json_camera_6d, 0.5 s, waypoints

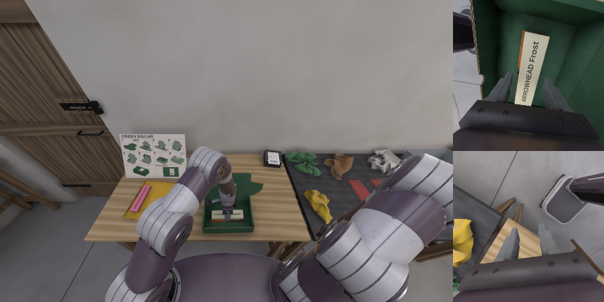R 378 388 607, -1 73 68, -69 49 -53, 40. L 5 322 798, 0 73 69, -2 -69 73, 63. Base. Camera 848, 0 -73 -69
{"right": {"position": [0.378, 0.388, 0.607], "rotation": [0.720, 0.478, -0.504, -0.694, 0.488, -0.529], "gripper": 0.040}, "left": {"position": [0.005, 0.322, 0.798], "rotation": [-1.000, 0.012, -0.011, -0.016, -0.686, 0.727], "gripper": 0.063}, "base": [0.000, 0.000, 0.000]}

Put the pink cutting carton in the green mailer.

{"right": {"position": [0.377, 0.388, 0.607], "rotation": [0.720, 0.477, -0.504, -0.694, 0.489, -0.528], "gripper": 0.040}, "left": {"position": [-0.052, 0.302, 0.758], "rotation": [-0.975, 0.154, -0.162, -0.224, -0.670, 0.708], "gripper": 0.066}, "base": [0.000, 0.000, 0.000]}
